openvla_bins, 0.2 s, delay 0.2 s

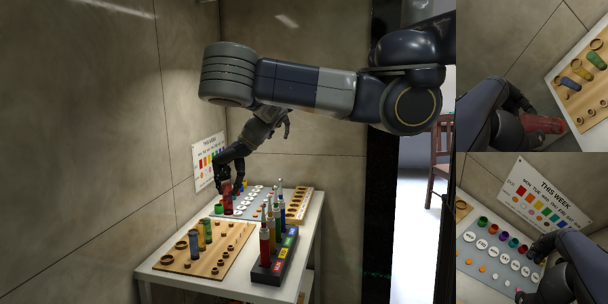R 199 -66 1300, 6 97 22, -93 -3 37, 50, tips 15 15 124, 23 79 125, 7 79 125, -10 40 66, -21 39 60. L -2 104 869, -4 100 1, 93 4 -37, 11, tips 15 -28 124, 15 -65 125, 7 -44 63, -10 -41 56, -22 -42 51. Base. Camera 545, -6 -97 -23

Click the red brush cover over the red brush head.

128 128 128 128 128 128 132 128 128 128 128 128 128 128 128 128 128 128 128 128 128 128 154 117 120 128 128 128 0 128 128 128 128 128 128 128 128 128 128 128 128 128 128 128 128 128 128
